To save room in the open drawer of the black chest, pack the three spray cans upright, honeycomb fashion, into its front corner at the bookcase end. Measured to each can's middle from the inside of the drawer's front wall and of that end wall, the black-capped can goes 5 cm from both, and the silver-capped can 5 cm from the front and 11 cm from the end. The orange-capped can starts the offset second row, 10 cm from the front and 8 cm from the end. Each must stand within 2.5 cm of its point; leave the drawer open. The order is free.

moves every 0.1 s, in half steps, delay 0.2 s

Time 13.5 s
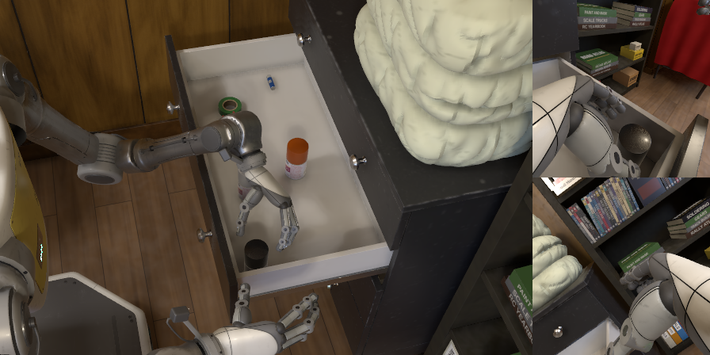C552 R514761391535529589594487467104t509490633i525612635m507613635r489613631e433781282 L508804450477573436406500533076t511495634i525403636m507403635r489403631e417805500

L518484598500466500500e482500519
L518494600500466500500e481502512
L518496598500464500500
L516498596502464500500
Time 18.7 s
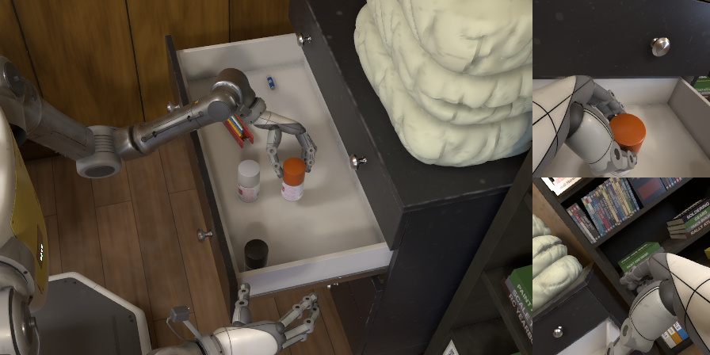C552 R514761391535529589593487467104t509490633i525612635m507613635r489613631e433781282 L526805493518575436404500473045t513481634i525420636m507419635r489426631e414804504

L490500407498532500500t501479496e520498480
L487502411498530500500t501479496e520500478
L482506424500526500500t501479496
L480508444500518500500t501479496
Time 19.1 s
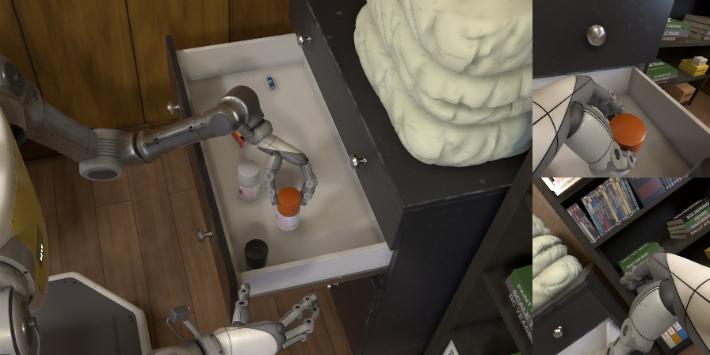C552 R514761391535529589593487467104t509490633i525612635m507613635r489613631e433781283 L524805472502575433400500497045t513481634i525420636m507419635r489426631e417804501

L481506462498510500500t501479496
L486506479498506500500t501479496
L491504491t501479496
Lt501479496
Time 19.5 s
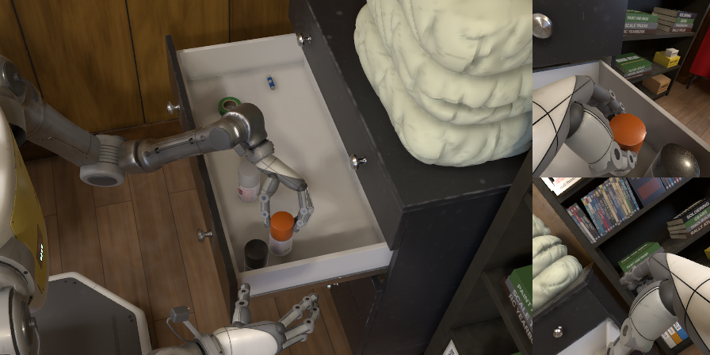C552 R514761391535529589593487467104t509490633i525612635m507613635r489613631e433781282 L519807458492574434401500512045t513481634i525420636m507419635r489426631e418805498

Lt501479496
Lt501479496
Lt501479496
Lt501479496
Lt501479496
Lt501479496
L500498502t501479496
Lt501479496
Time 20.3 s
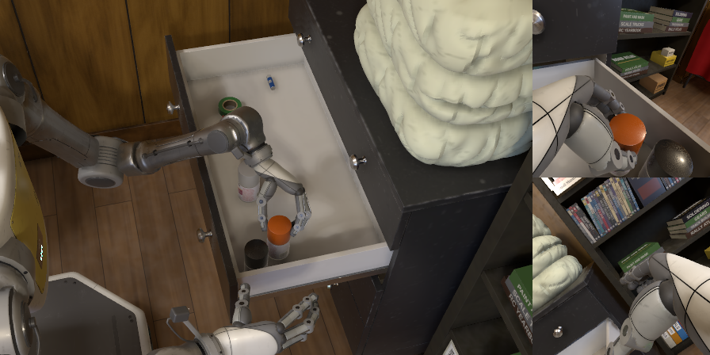C552 R514761391535529589593487467104t509490633i525612635m507613635r489613631e433781282 L519808457491574434401500513045t513481634i525420636m507419635r489426631e417805498

L498498502t501479496
Lt501479496
L496502498t501479496
L491510493t501479496
L489516491t501479496
L491516493t501479496
L494514496t501479496
